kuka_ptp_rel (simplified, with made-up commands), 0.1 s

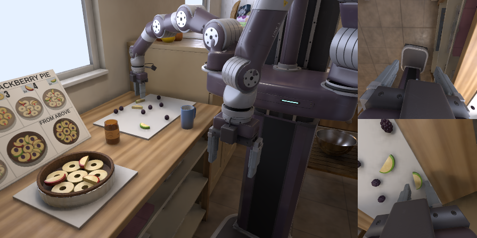R joints 104 73 17 37 -1 53 -92, -75 -721 54, -1 0 -100, -21 -98 0, 38. L joints -33 20 39 98 0 22 32, 349 2 143, 0 0 -100, 0 -100 0, 94. Torso joints 780. Base. Camera 849 201 502, -74 -53 -42, -59 81 0

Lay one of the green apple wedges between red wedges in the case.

R: PTP_REL {A1 -0.25, A2 3.41, A3 -5.12, A4 1.96, A5 -0.04, A6 -0.18, A7 -0.72}
L: PTP_REL {A1 -0.04, A2 -0.27, A3 0.18, A4 -0.13, A5 -0.03, A6 0.23, A7 0.07}
SET_torso({t1 -1.0})
